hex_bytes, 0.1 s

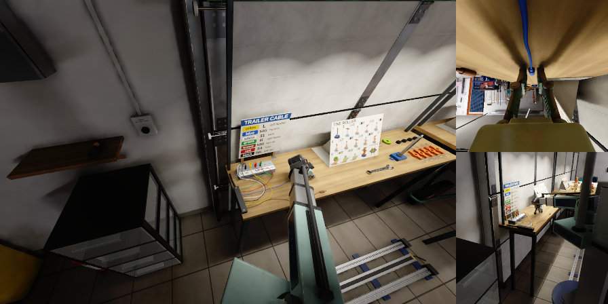R 533 787 585, 69 71 15, -22 0 98, 19. Base. Camera 807, 0 71 71, 100 0 0

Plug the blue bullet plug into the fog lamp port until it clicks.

800800800800800800E77800800800
